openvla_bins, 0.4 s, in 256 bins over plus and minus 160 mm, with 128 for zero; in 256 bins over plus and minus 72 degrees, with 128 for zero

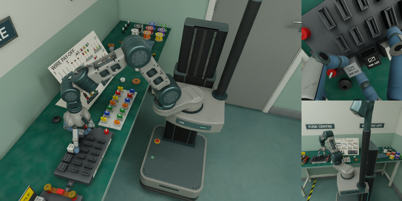R -327 146 980, -8 71 70, -100 -2 -9, 25, tips 0 -21 156, 98 0 156, 0 23 157, -98 0 156. Base. Camera 869, 5 -71 -70

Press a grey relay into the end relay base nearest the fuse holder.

129 116 119 128 128 128 52 128 123 128 132 128 127 128 132 128 124 128 127 128 128 128
